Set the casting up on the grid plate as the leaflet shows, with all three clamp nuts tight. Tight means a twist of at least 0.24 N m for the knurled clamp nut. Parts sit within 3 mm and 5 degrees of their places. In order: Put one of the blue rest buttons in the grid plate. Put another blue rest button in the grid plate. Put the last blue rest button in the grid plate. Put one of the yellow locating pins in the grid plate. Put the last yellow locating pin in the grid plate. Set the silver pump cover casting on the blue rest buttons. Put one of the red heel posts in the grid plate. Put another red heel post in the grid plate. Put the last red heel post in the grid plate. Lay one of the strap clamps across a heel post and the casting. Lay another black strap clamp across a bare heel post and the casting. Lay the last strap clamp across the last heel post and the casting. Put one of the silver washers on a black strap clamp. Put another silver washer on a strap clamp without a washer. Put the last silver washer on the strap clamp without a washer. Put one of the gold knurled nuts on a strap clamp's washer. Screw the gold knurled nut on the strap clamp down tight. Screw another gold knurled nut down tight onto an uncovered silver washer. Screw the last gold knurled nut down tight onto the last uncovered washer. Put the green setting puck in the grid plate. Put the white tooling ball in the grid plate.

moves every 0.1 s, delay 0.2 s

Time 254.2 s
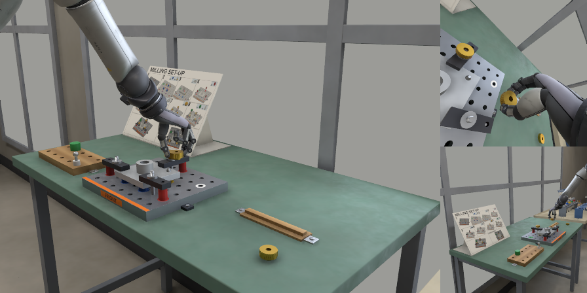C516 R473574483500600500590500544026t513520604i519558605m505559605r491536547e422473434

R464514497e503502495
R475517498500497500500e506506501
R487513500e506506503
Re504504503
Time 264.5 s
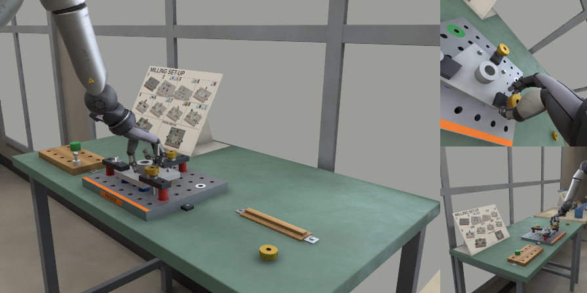C516 R456584483500600500587499550037t513517604i520563605m507570606r491534555e419472444

R517500520m499495499
R494499542m500499500
R471500533
R462500511t507504500e489493508
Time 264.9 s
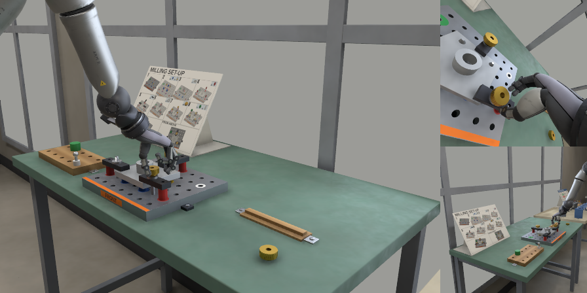C516 R463584483500600500587500549037t507513604i520563605m505562605r491534555e421474445

R480500479t509509500
R504499458t503503500
R526500467t500501500
R534501489t499499500m498492498
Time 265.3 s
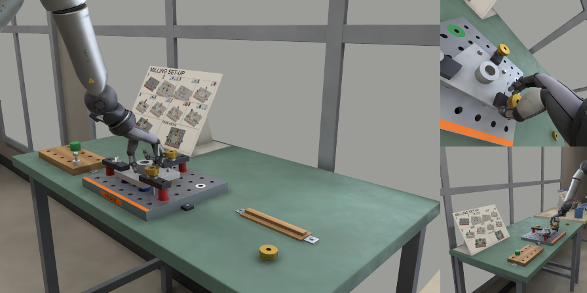C516 R456584483500600500587499550037t514517604i520563605m507569607r491534555e419473444

R517500520
R494499541m500499500
R471499533
R462499511
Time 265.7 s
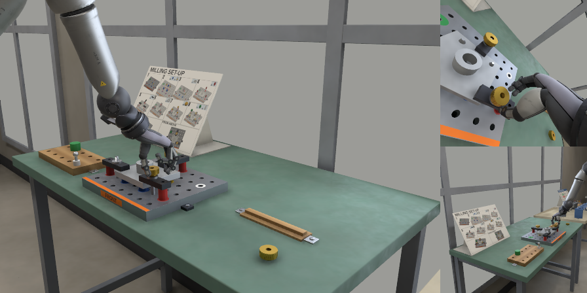C516 R463584483500600500587500549038t507512604i520563605m505562605r491534555e421474445

R480500479t507509500
R504500458t502504500
R526500467t500501500
R534501488
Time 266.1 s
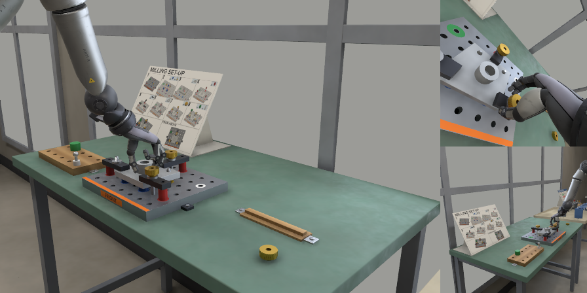C516 R456584483501600500587499550037t513516604i520563605m507569607r491534555e419472444

R517500520m499496499
R494499541
R471500533m499500500
R462499511m500501500
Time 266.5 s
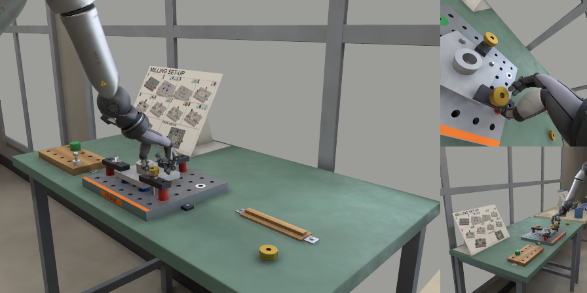C516 R463584483500600500587500549038t507512604i520563605m505562605r491534555e421474445

R479500479t508509500
R504499458t503503500
R526500467t501501500m500499500
R534501489t499500500
